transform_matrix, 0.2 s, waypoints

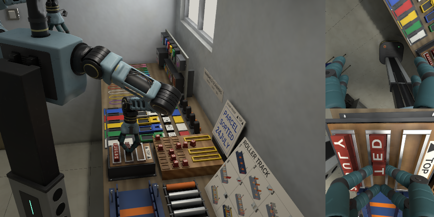R 212 -260 50, -22 -4 -97, 58 -81 -10, 15, tips 19 -17 131, 19 15 131, -19 8 128, -19 -6 128. L 351 214 464, 0 0 -100, 0 -100 0, 112, tips 19 66 131, 19 -66 131, -19 -66 131, -19 66 131. Base. Camera -768 -871 911, 79 36 -49, 42 -91 2
right matrix: 0.788 0.575 -0.220 0.212 0.582 -0.812 -0.040 -0.260 -0.202 -0.097 -0.975 0.050; gripper: 0.015; thumb: 0.019 -0.017 0.131; index: 0.019 0.015 0.131; middle: -0.019 0.008 0.128; ring: -0.019 -0.006 0.128
left matrix: 1.000 0.001 -0.002 0.351 0.001 -1.000 -0.001 0.214 -0.002 0.001 -1.000 0.464; gripper: 0.112; thumb: 0.019 0.066 0.131; index: 0.019 -0.066 0.131; middle: -0.019 -0.066 0.131; ring: -0.019 0.066 0.131
base: 0.000 0.000 0.000

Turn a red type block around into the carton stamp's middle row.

right matrix: 0.797 0.578 -0.178 0.210 0.568 -0.816 -0.109 -0.258 -0.208 -0.014 -0.978 0.043; gripper: 0.000; thumb: 0.019 -0.008 0.128; index: 0.019 0.002 0.126; middle: -0.019 0.004 0.126; ring: -0.019 -0.002 0.126
left matrix: 1.000 0.001 -0.002 0.352 0.001 -1.000 0.000 0.213 -0.002 0.000 -1.000 0.464
